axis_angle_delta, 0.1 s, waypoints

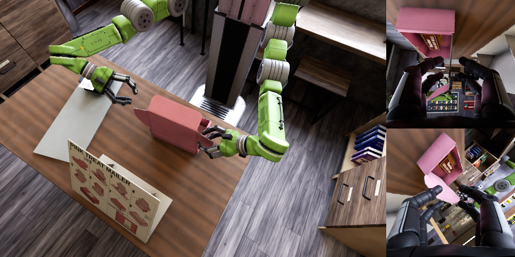R 596 -192 226, -19 80 -57, -77 24 59, 30, tips 18 -23 146, 18 23 147, -18 23 147, -18 -23 147. L 612 148 181, 4 -78 -63, 100 7 -2, 29, tips 18 23 146, 18 -21 147, -18 -22 147, -18 23 147. Base. Camera 913 230 880, -42 -19 -89, -47 88 3

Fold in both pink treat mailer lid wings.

right position: 0.6 0.1 -0.7; rotation: -0.37 -0.79 0.50 11.1; gripper: 3.0; thumb: 0.0 0.0 0.0; index: 0.0 0.0 0.0; middle: 0.0 0.0 0.0; ring: 0.0 0.0 0.0
left position: 0.0 0.3 -0.1; rotation: 0.99 0.00 -0.11 4.4; gripper: 3.1; thumb: 0.0 0.1 0.0; index: 0.0 -0.2 0.0; middle: 0.0 -0.2 0.0; ring: 0.0 0.1 0.0
base: 0.0 0.0 0.0
